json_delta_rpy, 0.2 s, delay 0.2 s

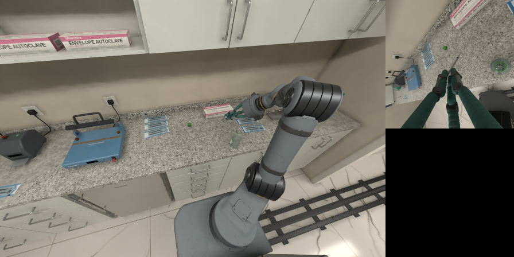R 535 -196 286, 53 41 -74, 29 -91 -30, 10. Camera 18 149 793, 67 -17 -72, -24 -97 0

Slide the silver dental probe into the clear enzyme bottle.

{"arm": {"position": {"x": -5.2, "y": -14.6, "z": 7.8}, "rotation": {"roll": 5.1, "pitch": 7.2, "yaw": -9.2}, "grip": 0.06}}
